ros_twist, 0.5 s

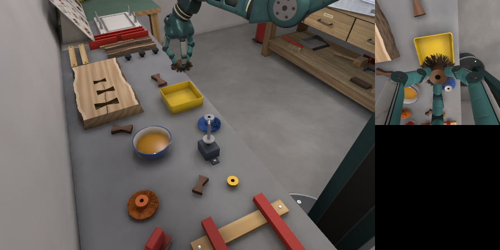R 447 -473 1023, 0 0 -100, -87 50 0, 27, tips 0 -22 153, 20 11 152, -17 10 152. Base. Camera 609 277 1430, -16 -71 -68, -96 26 -4

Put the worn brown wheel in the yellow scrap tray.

twist: {linear: {x: 0.000, y: -0.001, z: -0.097}, angular: {x: 0.00, y: 0.00, z: 0.00}}
gripper: {position: 0.011}
thumb: {thumb_x: 0.000, thumb_y: 0.000, thumb_z: 0.000}
index: {index_x: 0.000, index_y: 0.000, index_z: 0.000}
middle: {middle_x: 0.000, middle_y: 0.000, middle_z: 0.000}
cmd_vel: {linear: {x: 0.000, y: 0.000}, angular: {z: 0.000}}
